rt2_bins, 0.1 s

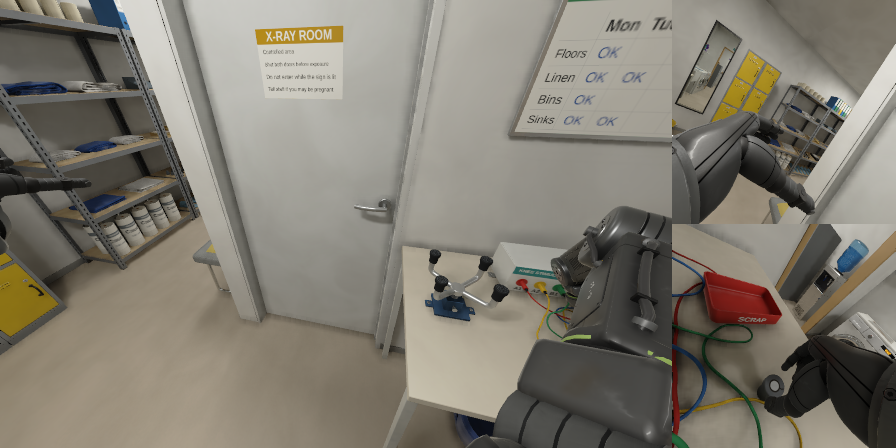R 108 -747 52, -1 -11 -99, -100 8 0, 25, tips 12 14 105, 12 67 106, 5 37 61, -9 34 55, -18 33 49. L 579 174 494, 86 -48 -18, -51 -83 -23, 81, tips 13 10 103, 18 -89 104, 3 -89 105, -11 -90 102, -24 -88 86. Base. Head -28 33. Camera 131 -43 604, 74 -39 -55, -47 -88 0

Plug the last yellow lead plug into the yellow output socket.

0 128 128 126 128 128 128 172 128 126 128 128 130 128 128 128 128 128 128 128 128 128 129 128 128 128 128 128 128 0 128 128 128 128 128 128 128 128 128 128 128 128 128 128 128 128 128 128 128 128
